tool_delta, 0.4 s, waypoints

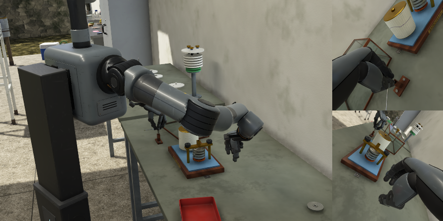R 226 705 1412, -4 99 14, -19 -15 97, 34, tips 17 21 123, 26 72 124, 6 72 124, -13 40 67. L -84 752 1859, 3 100 2, -98 3 18, 3, tips 17 -34 124, 24 -49 124, 6 -57 126, -13 -48 121. Base. Camera 837, -2 34 94, 100 6 0

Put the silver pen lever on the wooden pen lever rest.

R500500500500500500501t500500500i500500500m500500500r500500500 L500500508501501500497t500493498i500498500m500506497r500499500 B500500500
